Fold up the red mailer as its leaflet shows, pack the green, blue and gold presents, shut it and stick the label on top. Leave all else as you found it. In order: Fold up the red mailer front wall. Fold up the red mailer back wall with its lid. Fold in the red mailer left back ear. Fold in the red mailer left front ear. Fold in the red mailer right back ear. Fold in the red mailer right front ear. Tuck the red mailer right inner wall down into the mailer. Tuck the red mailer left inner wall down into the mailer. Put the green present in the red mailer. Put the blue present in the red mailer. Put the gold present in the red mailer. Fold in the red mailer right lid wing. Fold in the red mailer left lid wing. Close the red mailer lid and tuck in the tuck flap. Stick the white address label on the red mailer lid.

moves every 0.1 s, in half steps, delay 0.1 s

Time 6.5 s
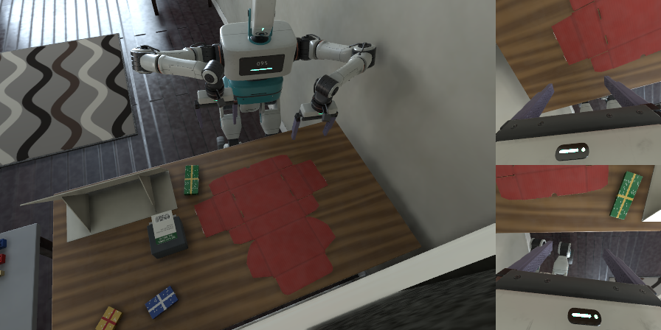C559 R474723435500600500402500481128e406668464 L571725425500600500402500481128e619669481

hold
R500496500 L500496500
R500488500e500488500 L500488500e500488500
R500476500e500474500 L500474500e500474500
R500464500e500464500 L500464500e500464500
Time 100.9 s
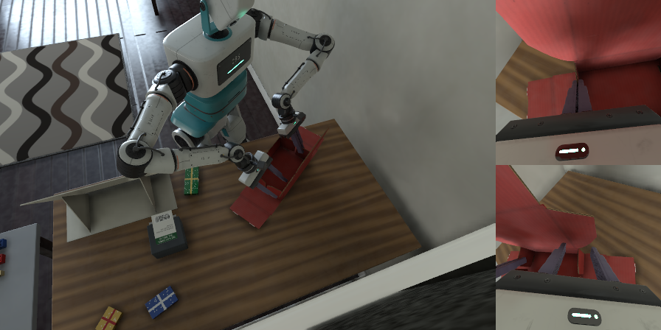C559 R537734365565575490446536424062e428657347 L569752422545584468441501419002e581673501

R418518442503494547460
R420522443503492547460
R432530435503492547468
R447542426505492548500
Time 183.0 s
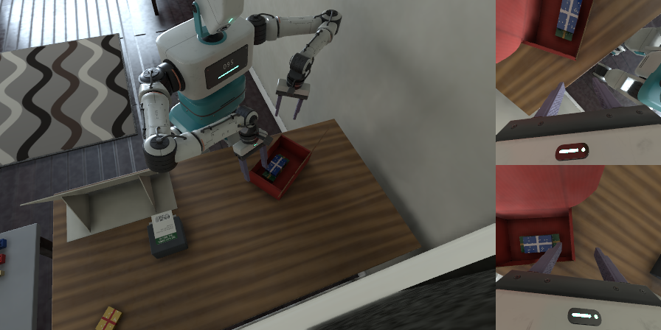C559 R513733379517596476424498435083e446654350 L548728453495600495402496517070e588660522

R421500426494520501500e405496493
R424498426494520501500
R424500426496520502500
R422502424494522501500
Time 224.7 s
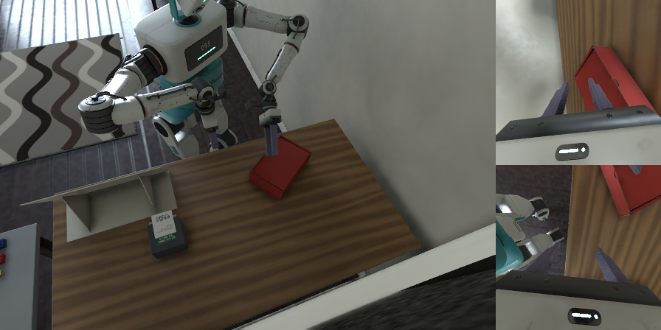C559 R470720415504600505531504405090e406639369 L531728400510551415475584547050e555665520

hold
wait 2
B501500494
B502500484
B503500473
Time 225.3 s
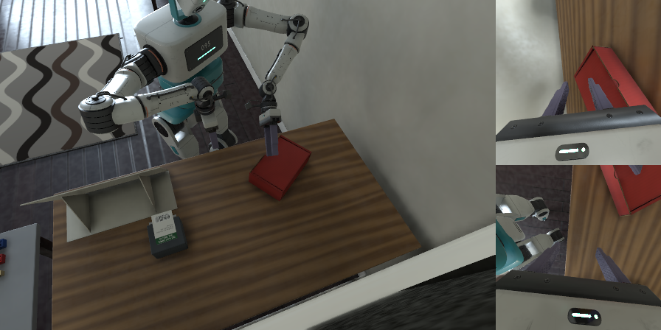C559 R470720415505600505531504405090e406639369 L531727399509551414475584547050e555665519

R498500499 L498500499 B504500462
B505500452
L498500499 B506500444
L498500499 B507499437
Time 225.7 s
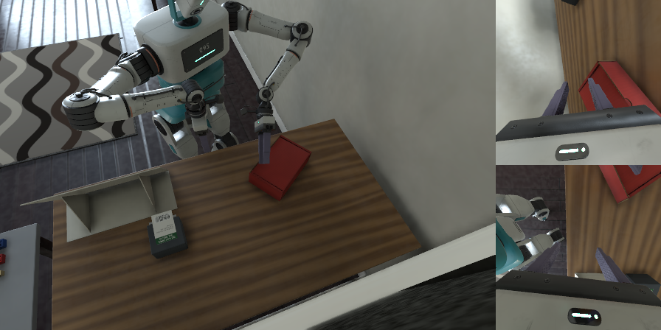C559 R462720410505600505520504402090e393639372 L520728388500551414480584550050e558665504

L498500499 B508499431
R497500500 B508499426
B508500424
B508500423
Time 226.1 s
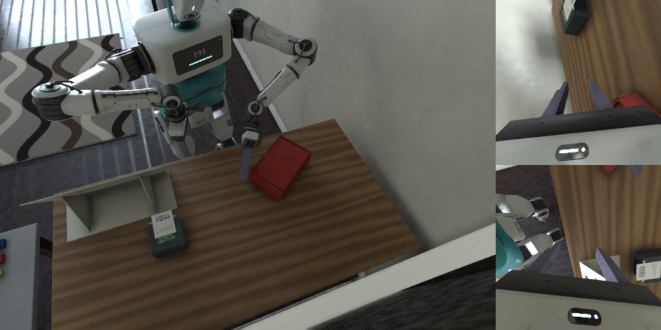C559 R445720404506600504499504400090e370639381 L498728370482551416491584553050e559665476

B508499423
B508499425
B507500430
B507500436
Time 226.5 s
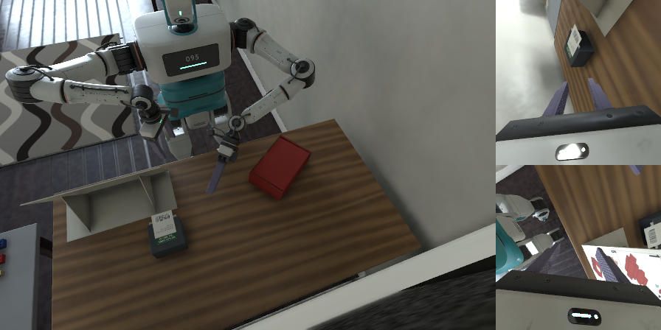C559 R425720402507600502476504403090e347639397 L468728356463551422504584554050e553665445

B506500442
B505499450
B504499460
R501500498 L502500501 B504500470
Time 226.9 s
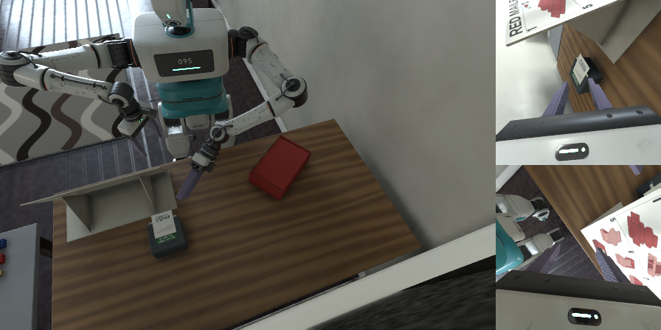C559 R410720403507600501459504409090e332639413 L444728350450551430513584552050e543665423

B502501481
R503500500 L503500500 B501500492
R502500501 L503498500
hold
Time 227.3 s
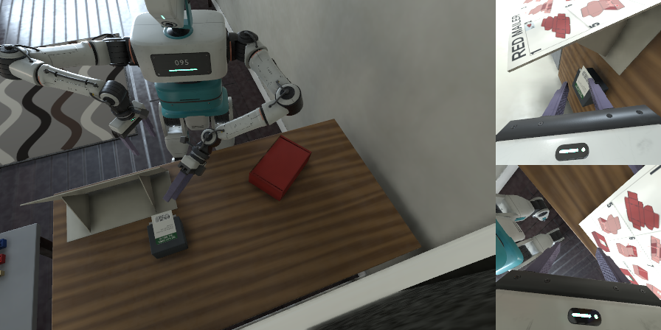C559 R405720404507600501453504412090e327639419 L436728349445551434517584551050e539665415

hold
hold
hold
L492518501489498507482
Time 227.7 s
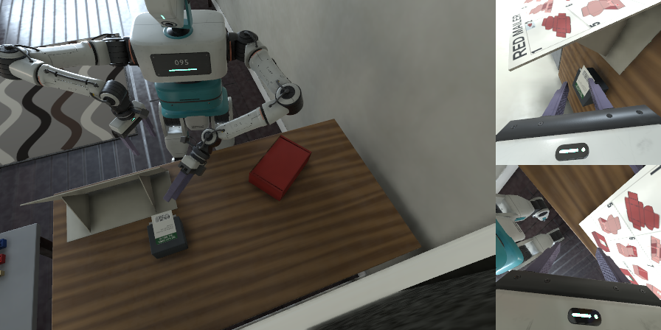C559 R405720404507600501453504412090e328639418 L436727349445551434517584551050e539665415

L484536500479496516500
L484544500474494520500
L486540499472494519500
L483538496474496520500
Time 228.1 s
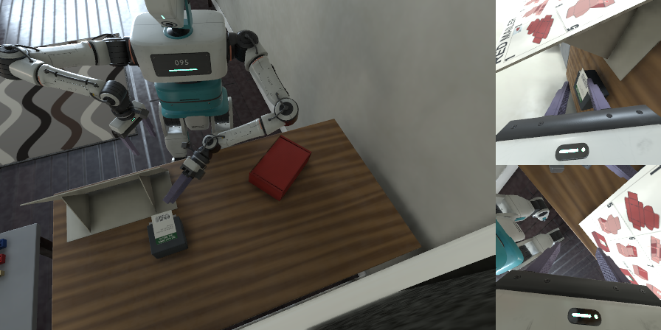C559 R405720404507600501453504412090e328639418 L433735349443534425506592538033e540685419

L479536491475496518500
L474528479483496512500
L468518466491498505500
L471508463496500502500e459510487
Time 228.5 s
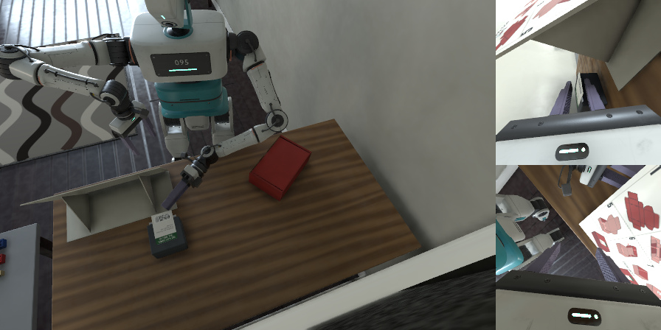C559 R405720404507600500453504412090e328639418 L428742345442517420495597524032e534707428

L478504470e469498485
L488500483
hold
L500500500
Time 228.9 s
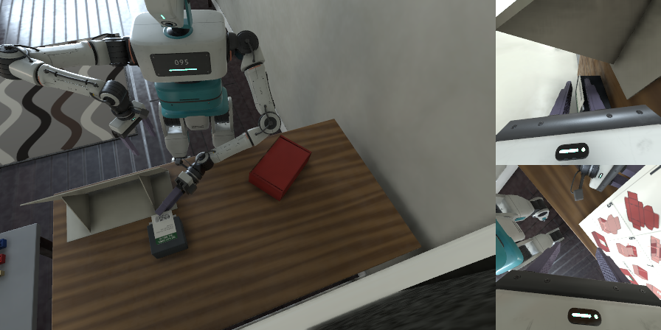C559 R405720404507600500453504412090e328639418 L424743340442515420495597523032e527709426

hold
L500500500500500500468
hold
hold
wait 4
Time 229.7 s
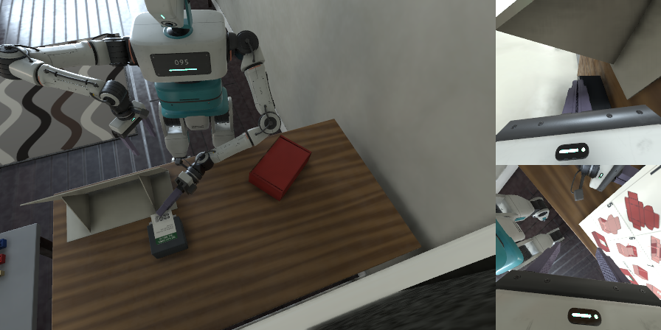C559 R405720404507600501453504412090e328639418 L424743340442515420495597522000e527709426

hold
hold
hold
L500500500
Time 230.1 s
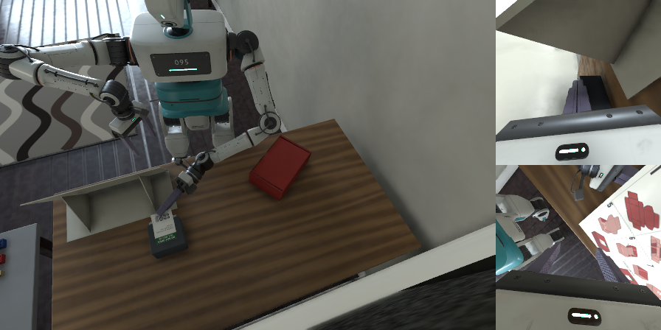C559 R405720404507600501453504412090e328639418 L424742340442515420495597522000e527709426

L501488498
L502470494
L503454490
L503448490
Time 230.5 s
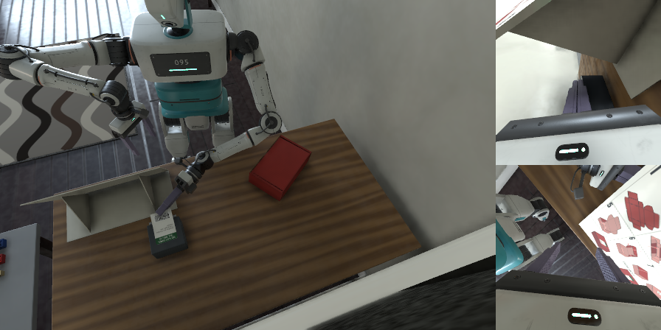C559 R405720404507600501453504412090e328639418 L424740339442515420495597523000e528707425

L508444491
L513444493e522456482
L523448498e528456487
L527454501
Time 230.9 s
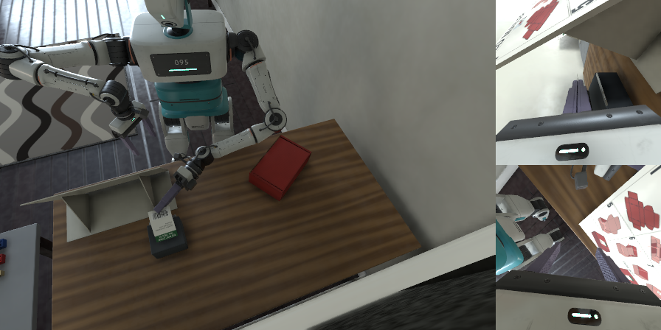C559 R405720404507600501453504412090e328639418 L426728338442516420495597523000e532698421

L519474502
L507492501
hold
hold
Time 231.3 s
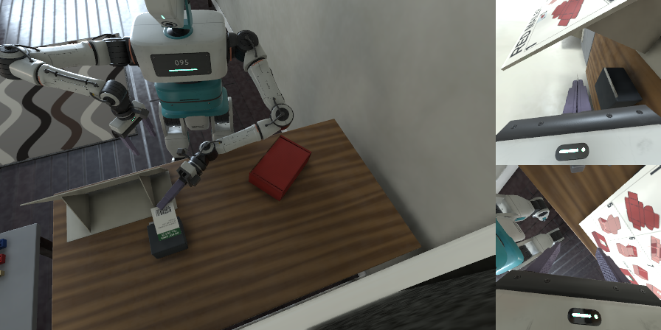C559 R405720404507600501453504412090e328639418 L430722338442516420495597523000e536693421

B500500501
B499500507
B498500517
L500500500 B497500530
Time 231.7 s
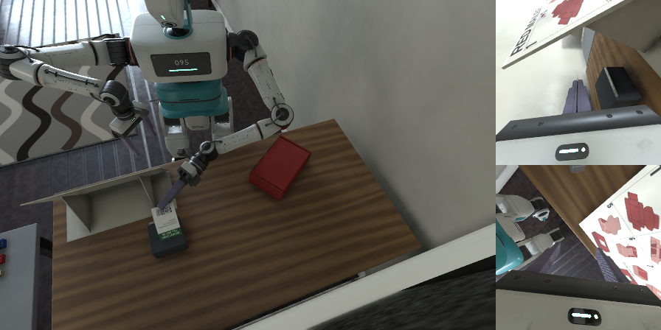C559 R405720404507600501454504411090e328639418 L431722338443516419495597523000e537693422

L503500500 B496500542
R503500500 B495500552
B494500560
B493499567
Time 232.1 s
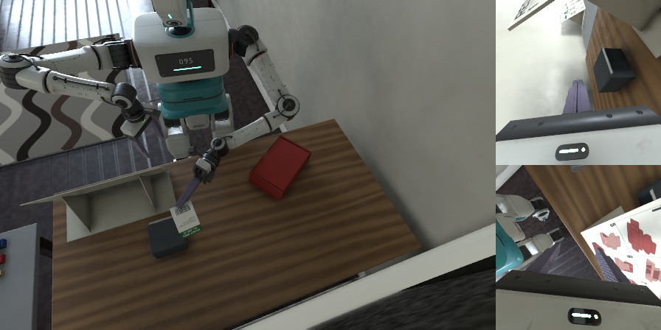C559 R416720402507600502465504407090e337639406 L449722340453516413492597522000e544693435

L502500501 B493499572
B492499575
B492500576
B493500574
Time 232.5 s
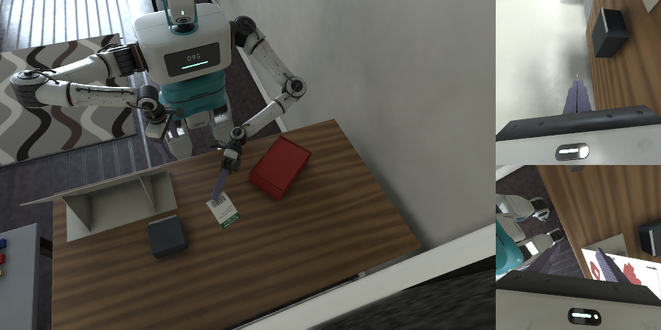C559 R434720402506600503486504401090e357639389 L481722348473516405487597520000e552693462

B493500570
B493499565
B494499558
B495500548
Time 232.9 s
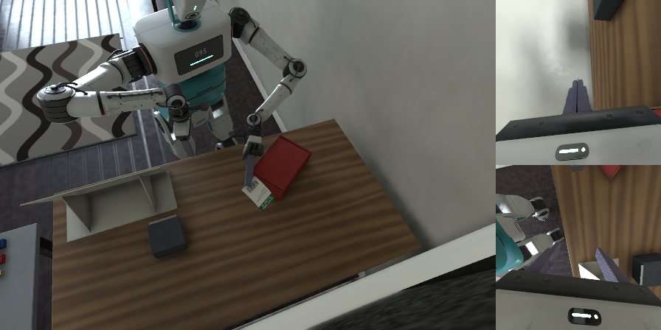C559 R452720406505600504507504400090e380639377 L509722364494516401484597516000e555693490

L500500497 B497500537
B498500526
R498500499 L497500497 B499500514
L497500497
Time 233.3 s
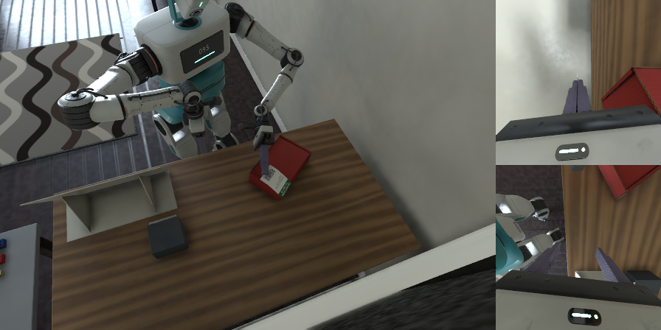C559 R462720410505600505519504402090e393639372 L524722374506515401482597514000e553693506

R498500499
hold
hold
hold
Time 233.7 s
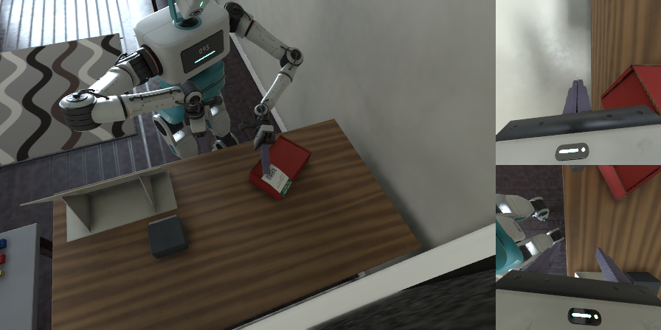C559 R462720410505600505520504402090e394639371 L524722375507516401482597514000e553694506

R543498491498500496460 L510504529500502500500
R588496484498502490460 L520506558500504500500
R606496483498502490460 L526508570500504500500
R603496481498502490460e574490504 L523508567500504500500
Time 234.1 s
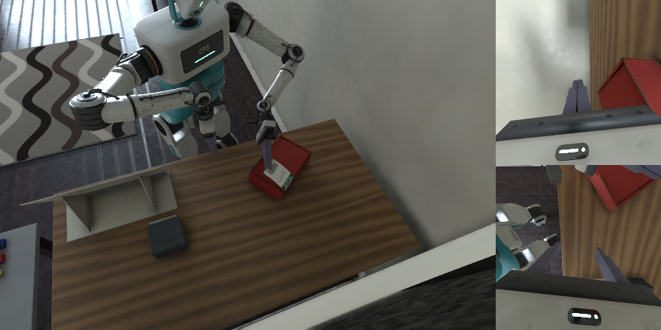C559 R474720408509600504519502402076e401638371 L527722383505516401482597514000e555694513

R602496479498502490460e569488507 L521508566500504500500
R603496481496502489460 L523508567500506500500
R603496481496500489460 L526508567
R603494481497500487460 L522508562500504500500
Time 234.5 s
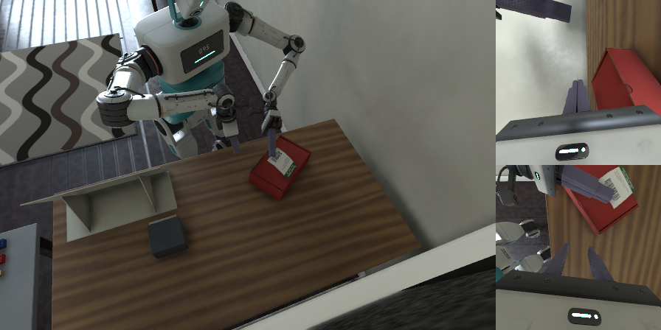C559 R497719404516599502518499402038e417636373 L531724398502516401483597515000e558694530

R602494479497502487473 L514504537e499498543
R602496479496502489500 L504502511e500498513
R603496481496502489500
R603496481497502487500e564510526
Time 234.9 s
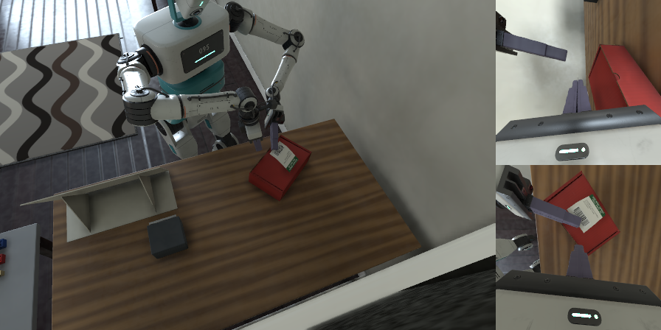C559 R520718400523597500517496402000e432639377 L533725405500516401483597516000e557693540

R603494481497502487500
R602494479496502489500
R603496478494502488500
R596496480496502489500
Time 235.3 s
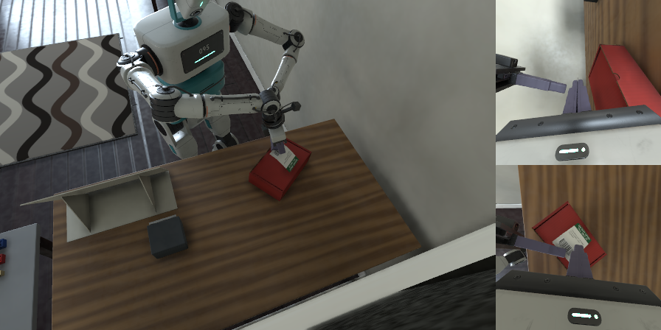C559 R542717397530595498516493402000e447642384 L533725405500516401483597516000e557694539

R558496488498500493500
R519500495498500496500
hold
hold
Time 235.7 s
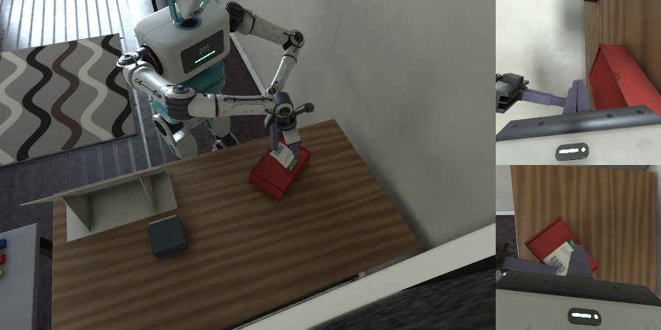C559 R553717395534594497515491402000e455647389 L533725405500516401483597516000e557694539

hold
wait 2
R498498499
hold
hold
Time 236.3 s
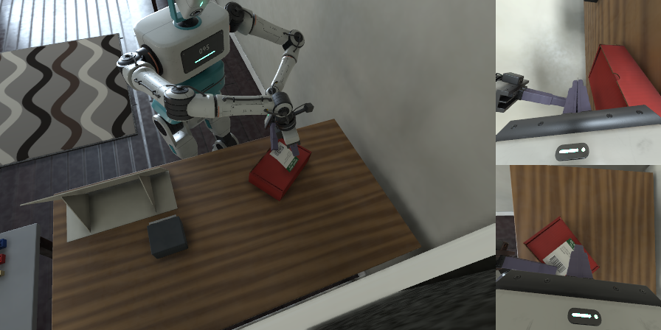C559 R552717395535594496515491402000e455646389 L533725405500516401483597516000e557694539

hold
R500524500 L497516503
R501546498500502500500e503514500 L495534506
R503556500 L492542507499502502500
R502552501 L492540507
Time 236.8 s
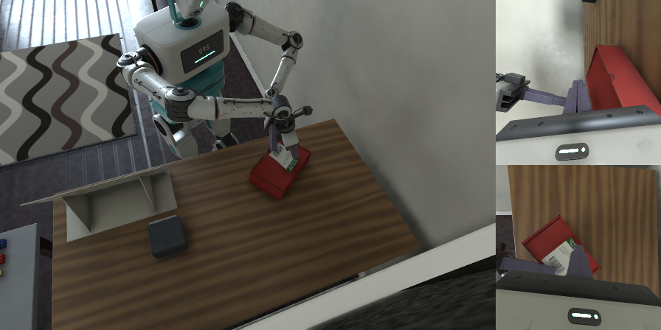C559 R552722395534594496514491401000e455648389 L533729405500516401483597516000e556696540

R500554500 L492540507e485528506
R501554498 L493536505
R501552498 L497524503
R500548500
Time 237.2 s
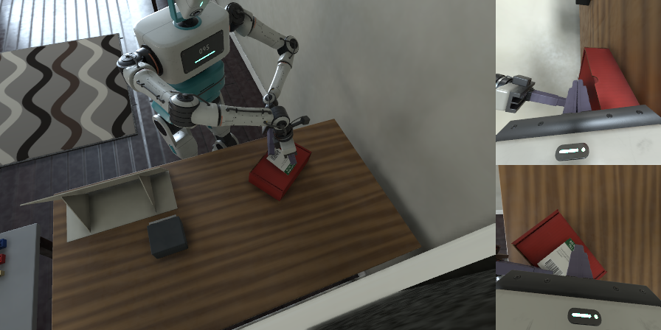C559 R553733395534594496514491401000e457654389 L531737407499515401482597515000e552703542

R500542500
R500530500
R500516500
hold
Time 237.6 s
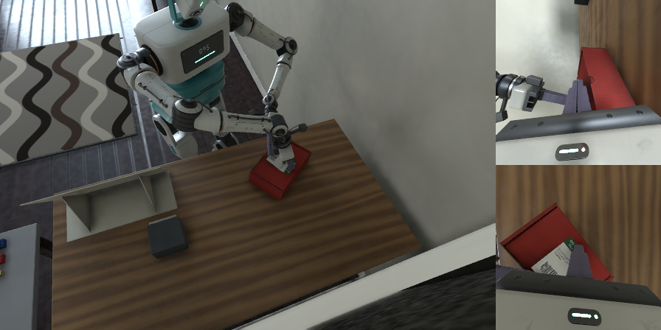C559 R553742395535594496514491401000e458659389 L531738407499515401482597515000e552704542

hold
L497500500501500498513
hold
L499500502
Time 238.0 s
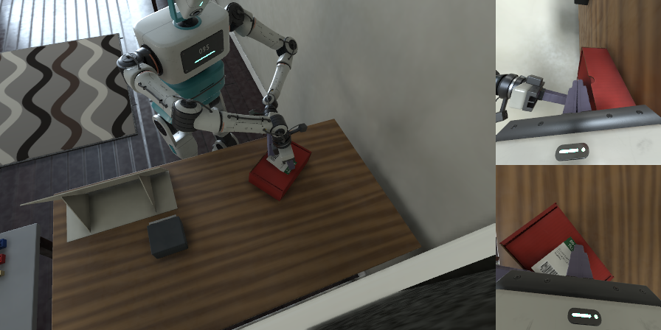C559 R553742395535594496514491401000e458659389 L531738407500516401483597515000e552704541

L499502502500502500500
hold
L499500502500500500500
hold
